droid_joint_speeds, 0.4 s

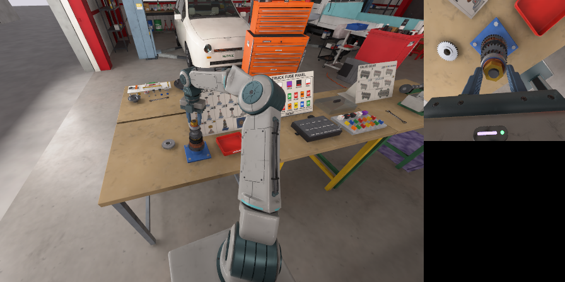R joints 32 45 54 77 -36 76 -118, 646 -7 234, 0 0 -100, -63 -78 0, 44. Torso joints 548. Camera 1 123 723, 68 -23 -69, -33 -95 0

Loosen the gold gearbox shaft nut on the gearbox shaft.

[-0.20, -0.15, -0.42, 0.00, 0.31, -0.12, 1.80, 0.60, 0.000]
